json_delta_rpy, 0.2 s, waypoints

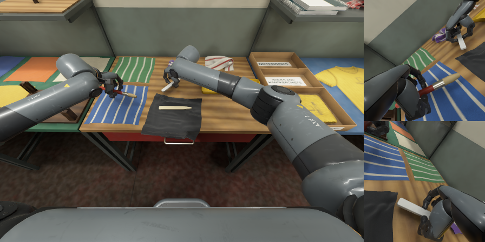R 712 54 806, 0 1 -100, 78 63 0, 6, tips 17 29 107, 25 59 109, 6 44 65, -13 41 58. L 598 299 855, 0 0 -100, -99 11 0, 5, tips 17 -30 108, 25 -59 109, 6 -44 65, -13 -42 58. Base. Head 0 55. Camera 123 1 1305, 57 0 -82, 0 -100 0

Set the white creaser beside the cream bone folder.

{"right": {"position": {"x": -15.8, "y": -2.9, "z": 11.8}, "rotation": {"roll": 0.0, "pitch": 0.0, "yaw": -6.5}, "grip": 0.00, "thumb": {"thumb_x": 0.6, "thumb_y": 2.0, "thumb_z": -1.0}, "index": {"index_x": 0.0, "index_y": -3.3, "index_z": -1.5}, "middle": {"middle_x": 0.0, "middle_y": 0.0, "middle_z": -0.1}, "ring": {"ring_x": 0.1, "ring_y": 0.0, "ring_z": -0.1}}, "left": {"position": {"x": 0.3, "y": -0.7, "z": 0.1}, "grip": 0.00, "thumb": {"thumb_x": 0.8, "thumb_y": -3.6, "thumb_z": -1.3}, "index": {"index_x": 0.1, "index_y": 3.2, "index_z": -1.1}, "middle": {"middle_x": 0.0, "middle_y": 0.0, "middle_z": -0.1}, "ring": {"ring_x": 0.1, "ring_y": 0.0, "ring_z": -0.1}}, "base": {"forward": 0.3, "left": 0.0, "turn_left": 0.0}, "head": {"pan": 0.2, "tilt": 0.1}}
